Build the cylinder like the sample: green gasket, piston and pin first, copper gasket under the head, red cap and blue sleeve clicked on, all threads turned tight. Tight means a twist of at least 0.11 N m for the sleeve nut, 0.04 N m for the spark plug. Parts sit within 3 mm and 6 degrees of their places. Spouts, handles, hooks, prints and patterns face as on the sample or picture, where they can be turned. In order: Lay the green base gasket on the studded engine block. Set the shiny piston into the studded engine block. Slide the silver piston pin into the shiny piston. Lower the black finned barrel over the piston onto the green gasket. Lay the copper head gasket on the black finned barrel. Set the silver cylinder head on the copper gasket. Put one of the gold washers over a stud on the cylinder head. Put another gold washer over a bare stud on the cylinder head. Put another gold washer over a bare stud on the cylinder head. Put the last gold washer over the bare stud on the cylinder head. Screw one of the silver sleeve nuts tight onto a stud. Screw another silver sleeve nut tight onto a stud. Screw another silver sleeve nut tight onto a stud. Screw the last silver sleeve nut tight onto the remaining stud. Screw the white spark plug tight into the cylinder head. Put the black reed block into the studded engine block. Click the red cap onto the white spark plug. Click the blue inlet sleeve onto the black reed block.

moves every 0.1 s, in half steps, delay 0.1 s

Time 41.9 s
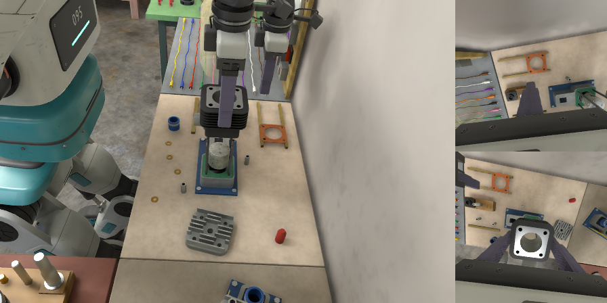C546 R505608389500600500501500400094e460520332 L533628437500600500498500400000e480548489

hold
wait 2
R500500500500502500500
R500504500
R498504500
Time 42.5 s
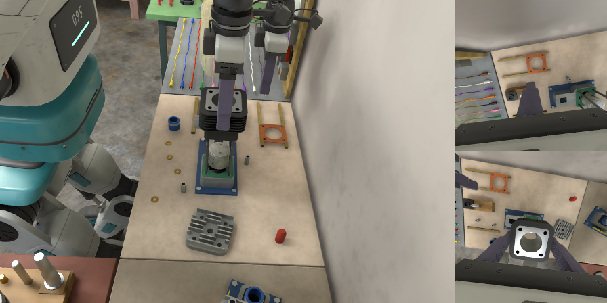C546 R505609389500600500500500400094e460520332 L533629437500600500498500400000e480548489

R499502502
R500504500
R500504500
hold
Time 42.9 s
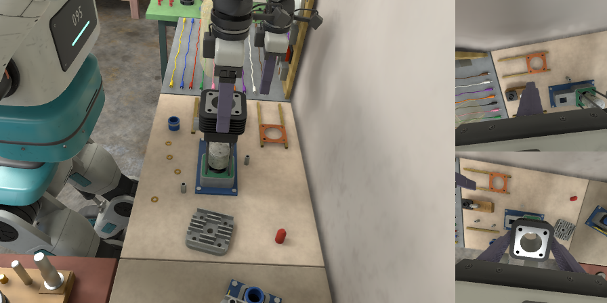C546 R505611389500600500499500400094e461521332 L533629437500600500498500400000e480548489

R498496500
hold
hold
R500512500
R500528500e515516494
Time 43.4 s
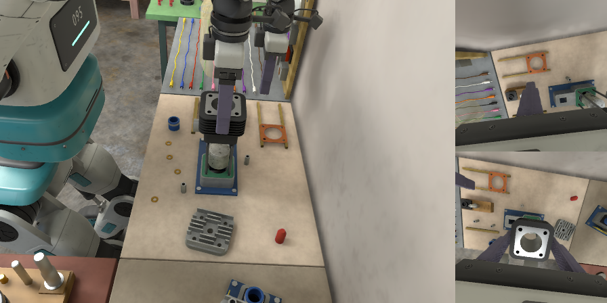C546 R505612389500600500499500400094e461521332 L533629437500600500498500400000e480548489

R498540500e522526490
R500542500
R500544500
R498544500
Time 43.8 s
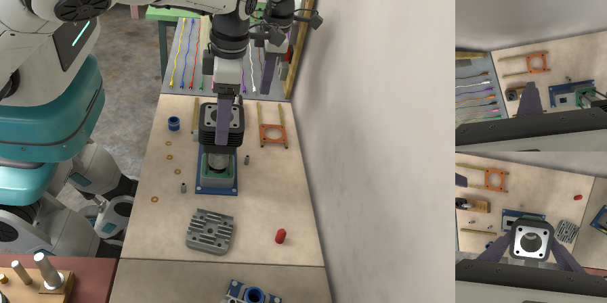C546 R505621389500600500499500400094e465526331 L533629437500600500498500400000e480548489

R498546500e520526499
R500552498e525536494
R500570498e528538497
R498574499
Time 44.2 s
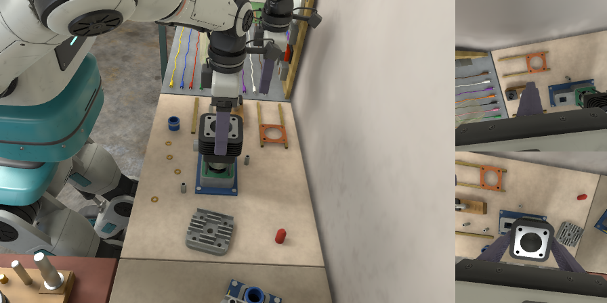C546 R505628389501600499499499400094e469530331 L532628437500600500498500400000e480548489

R498564499
R498552499e519530502
R498540499
hold
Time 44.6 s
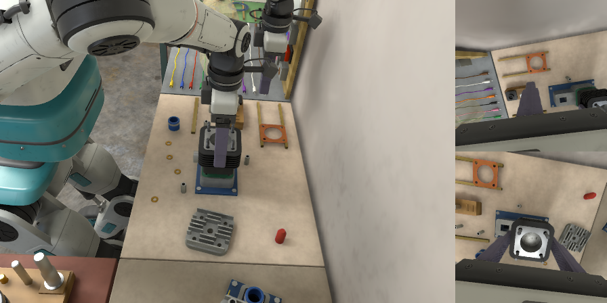C546 R505637389501600500499500400094e472534331 L532628437500600500498500400000e480548489

hold
hold
R498528499
R498532499
R498534499
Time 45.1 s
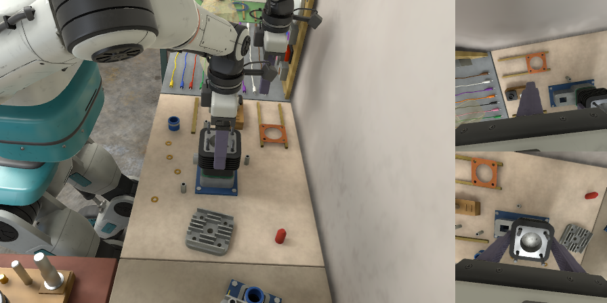C546 R505638389501600500499500400094e473535331 L532628437500600500498500400000e480548489

R498536499
hold
hold
R498516499
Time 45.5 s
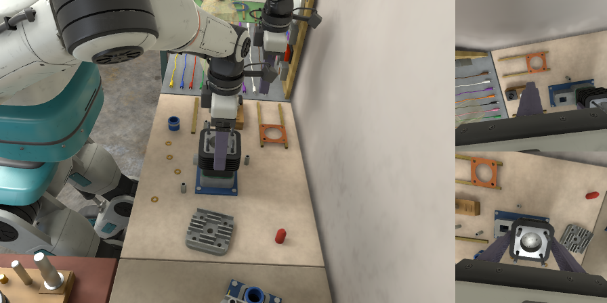C546 R505638389501600500499500400094e473536331 L532628437500600500498500400000e480548489

R498504499500500502515
R498500499
hold
hold
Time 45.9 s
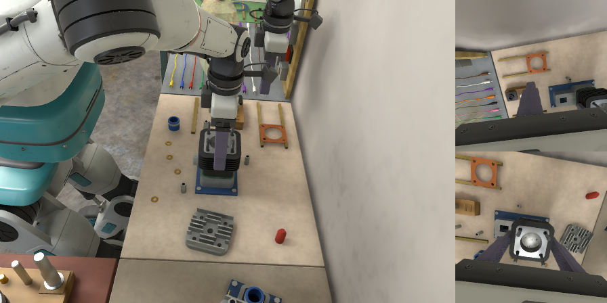C546 R505638389501600500499500400094e472535331 L533629437500600500498500400000e480549489

hold
hold
R500496500 L502502500
R500478500 L511508493
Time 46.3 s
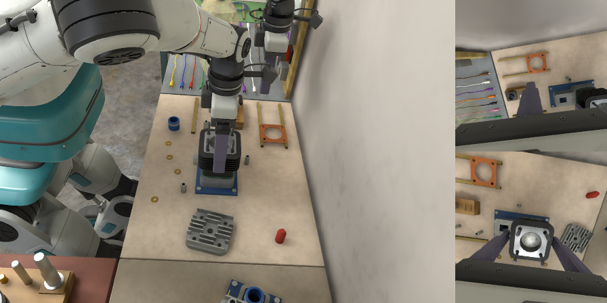C546 R505638389500600500499500400109e473535331 L533628437500600500498500400000e480548489

R500456498 L519520487500498500540
R502432491498496500500 L530542478500498500540
R506418482500488500500 L535564475500498500540
R511430462500478500500 L532580478500500500540
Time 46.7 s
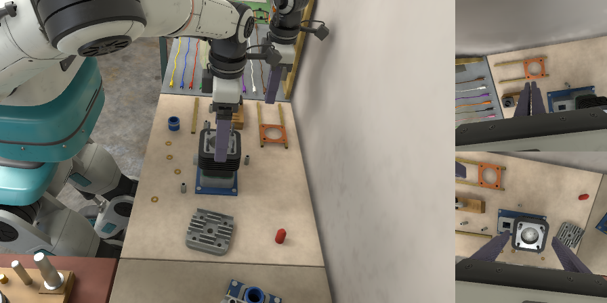C546 R505626388500600500502500400109e470532328 L538635433500600500499500400015e483552484

R514450447500470500500 L527582483500500498540e518546465
R518470440500466500500 L518566489500500498540
R518486438498464500500 L507546494500500498528
R518498438498464500500 L501524498
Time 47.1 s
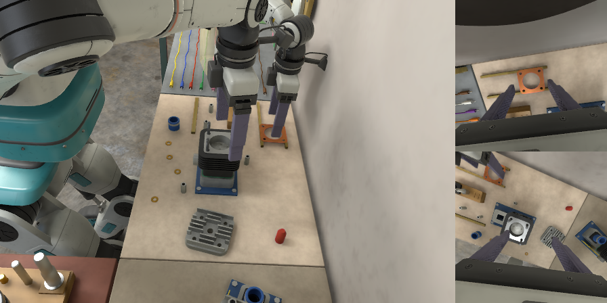C546 R508616376501600500525500403109e465531318 L543651430499600500499500400093e487563476

R518504440498464500500
R518508438500464500500e489518464
R518510438500464500500
R518514440498464500500 L500500500
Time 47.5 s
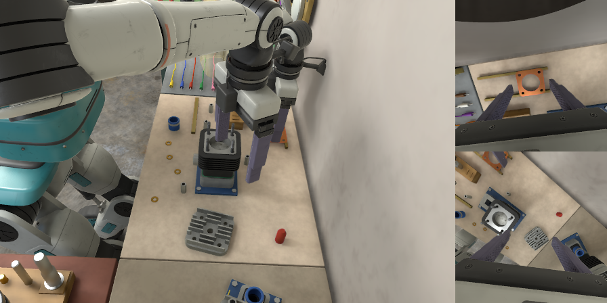C546 R512617362500600500551500414109e462535308 L543653430500600500499500400093e487564476

R518518440498464500500
R518520438500466500500
R516522438500466500500
R516526440500464500500
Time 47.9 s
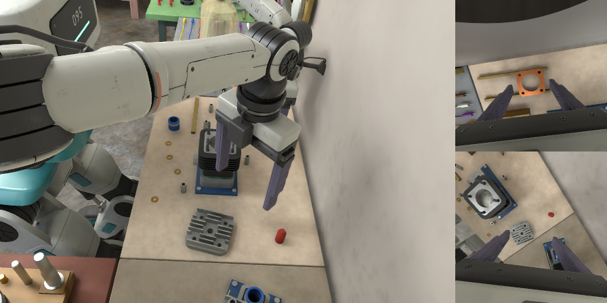C546 R516621348500600500573500431109e460541300 L543653430500600500499500400093e487564476

R519528442500464500500
R515530451498470500500e494518483
R511526462498478499500e496508491
R505516480e499506494
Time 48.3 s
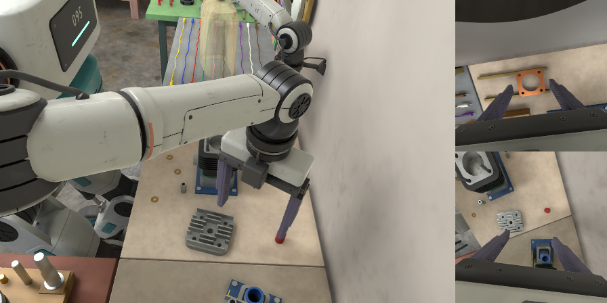C546 R519627336500600500587500451109e458547295 L543653430500600500499500400093e487564476

R501506494500498500500
hold
R500498502
hold
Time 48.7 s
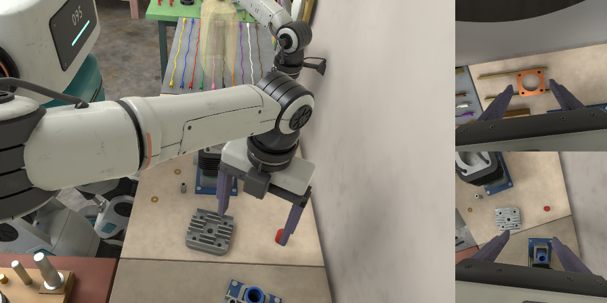C546 R520629334500600500589500454109e458548294 L543653430500600500499500400093e487564476

hold
L502512501500498500500
L502522501
L502524501
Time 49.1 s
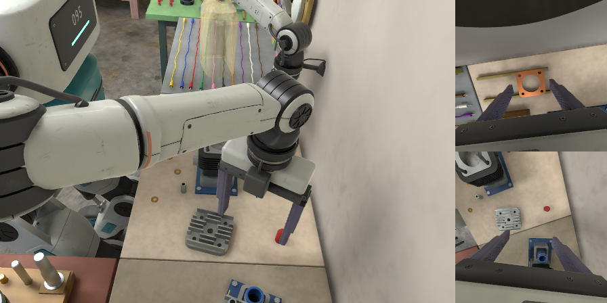C546 R520629334500600500589500454109e458548294 L543655430500600500500500400093e487565476

L502518500
L500512500
L500506500
hold
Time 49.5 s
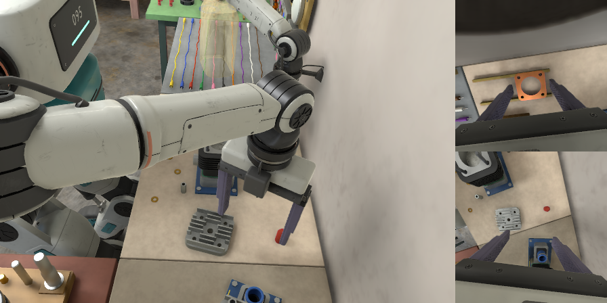C546 R520629335500600500589500454109e458548294 L543658430500600500500500400093e488567475

hold
L500500500500500500478
L500498500
hold
hold
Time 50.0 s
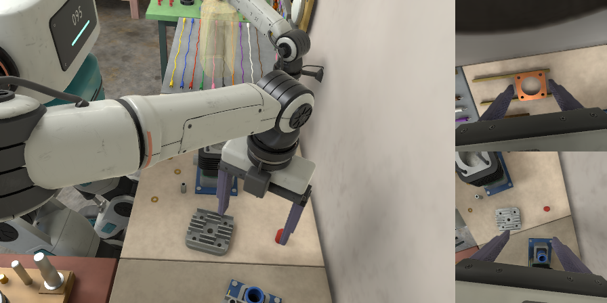C546 R520629335500600500589500454109e458548294 L543658430500600500500500400078e488568475

hold
hold
L500500500500500500496
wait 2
L498480500
L497456497
L491434488
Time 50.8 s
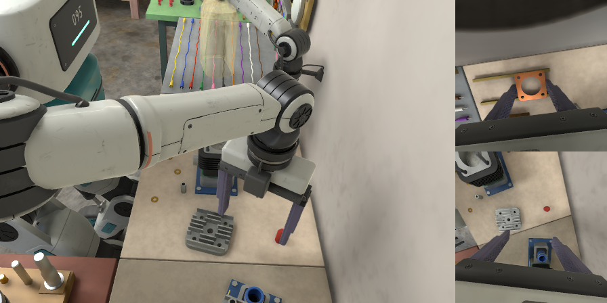C546 R520629335500600500589500454109e458548294 L543657430500600500500500400074e488566475

L480422478
L470418468
L461420460e487446491
L456424453e486448485
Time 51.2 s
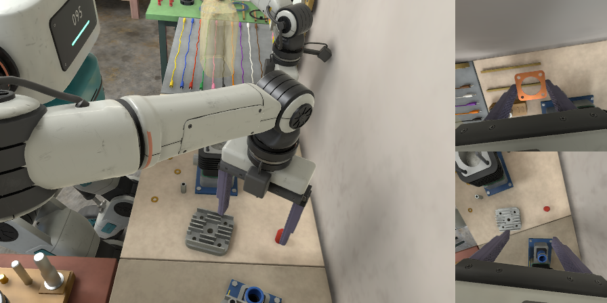C546 R520629335500600500589500454109e458548294 L539640425501600500500500400074e486557476

L452432448e485454481
L449438445
L446442441
L442450440
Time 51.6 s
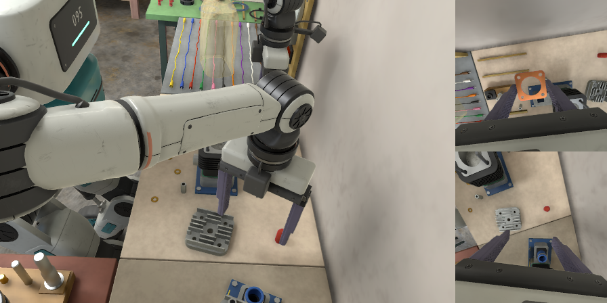C546 R520629335500600500589500454109e458548294 L528624414501600500500500400074e482546472

L441458434
L438468433
L436478433
L444500440e490486461
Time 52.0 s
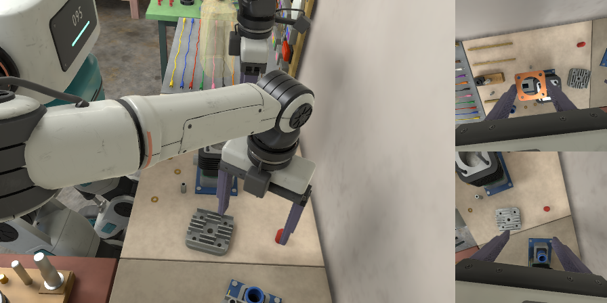C546 R520629335500600500589500454109e458548294 L515615400500600500500500400074e479539465

L457520451
L472534470
L488536486
L497522497
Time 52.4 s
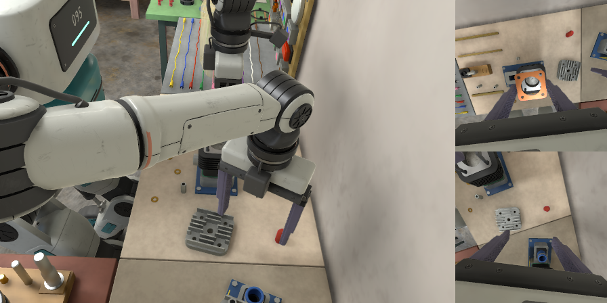C546 R520629334500600500589500454109e458548294 L505618389500600500500500400074e478538458

L500506500
hold
hold
L502502500
L502506500
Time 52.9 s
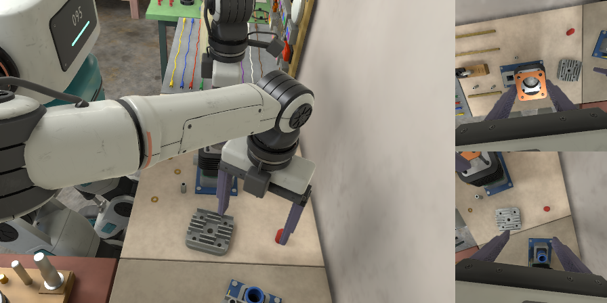C546 R520629335500600500589500454109e458548294 L504621389500600500500500400074e479540458

L500508500
L500508500
L500508500
L500508500
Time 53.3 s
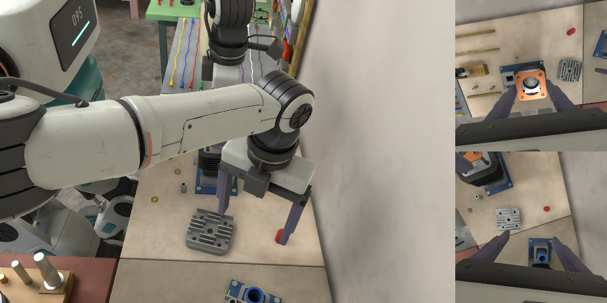C546 R520629335500600500589500454109e458548294 L505622389500600500500500400074e479540458

hold
hold
hold
L500518500
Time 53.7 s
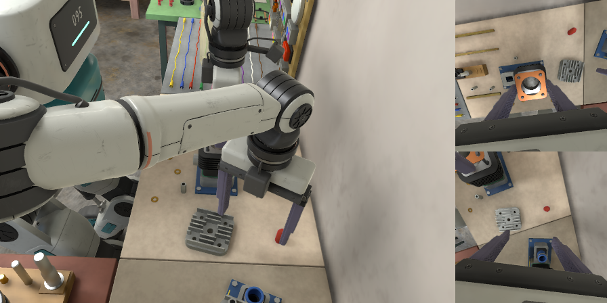C546 R520629335500600500589500454109e458548294 L505624389500600500500500400074e479541458

L500534500
L500536500
L500530500
L500516500
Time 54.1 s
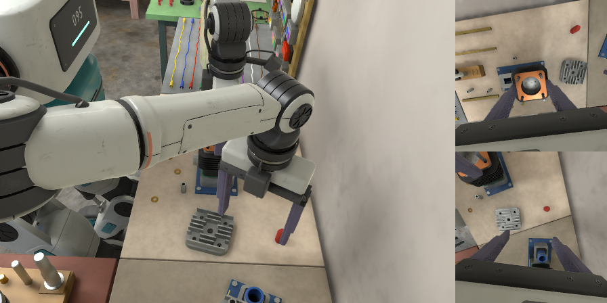C546 R520629335500600500589500454109e458548294 L505630389500600500500500400074e481543457

hold
hold
L500502500500500500512
hold
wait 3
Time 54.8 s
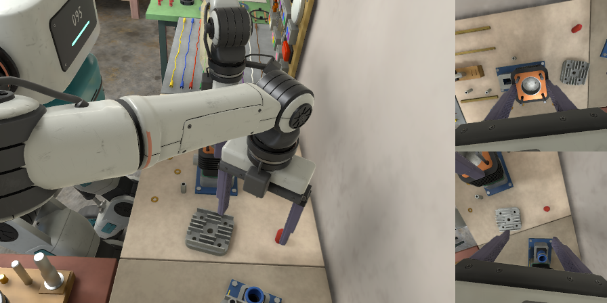C546 R520629335500600500589500454109e458548294 L505631389500600500500500400080e481544457

hold
L500488500
L499470502e491480504
R493502506500496500500 L502452516
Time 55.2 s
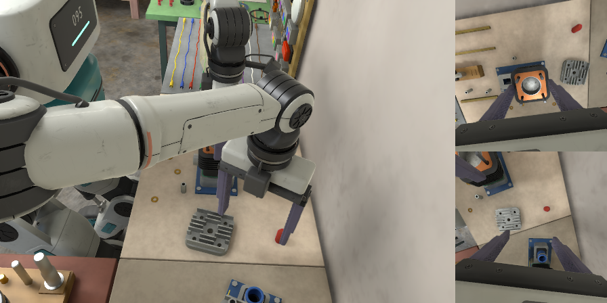C546 R520629335500600500589500454109e458548294 L505631389500600500500500400086e481544457

R479506515500492500500 L504438534
R464520528500486500500 L508440556
R448542540500480500500 L509456578
R441560545500478500500 L510474590e485482580
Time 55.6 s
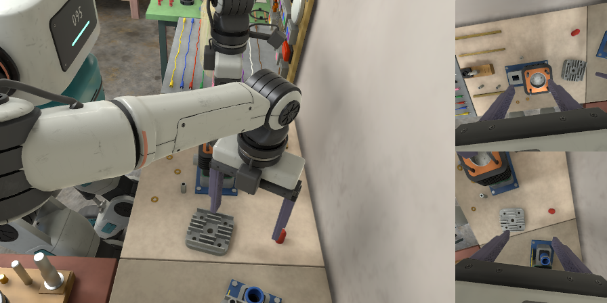C546 R515631338500600500591500459109e457548293 L506618396500600500500500400086e478538465

R443568543500478500500e508534492 L511488596500502500500e483488580
R453564534500482502500 L511498596e485498580
R470552522502488501500 L511506596e484506578
R486534512 L511512596e481512575
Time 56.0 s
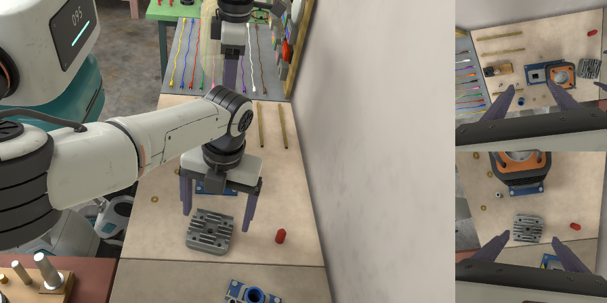C546 R503645347500600499597500474109e459554292 L508615417501600499499499400086e475535484

R495516503 L511516596e478516571
R500504500500500500500 L511520594502502501500e477518567
L511526594e477520563
L510532590e476524560
